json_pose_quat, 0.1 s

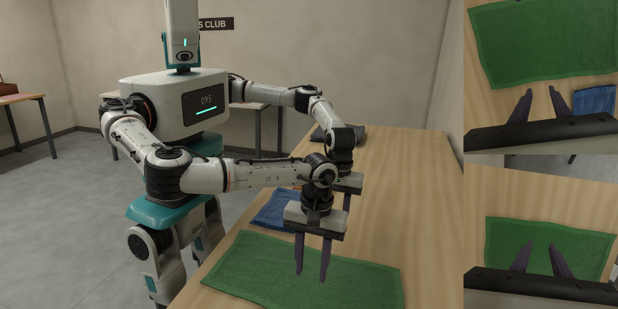R 550 -157 902, 0 0 -100, -99 -11 0, 44. L 535 61 902, -1 0 -100, -99 -12 1, 44. Base. Camera 740 -756 1436, -52 77 -36, 84 55 -3
{"right": {"position": [0.550, -0.157, 0.902], "rotation": [0.002, 0.746, -0.666, -0.001], "gripper": 0.044}, "left": {"position": [0.535, 0.061, 0.902], "rotation": [0.003, 0.748, -0.663, -0.002], "gripper": 0.044}, "base": [0.000, 0.000, 0.000]}

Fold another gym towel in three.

{"right": {"position": [0.568, -0.169, 0.890], "rotation": [-0.001, 0.752, -0.659, 0.001]}, "left": {"position": [0.548, 0.049, 0.890], "rotation": [0.000, 0.751, -0.660, 0.001]}}
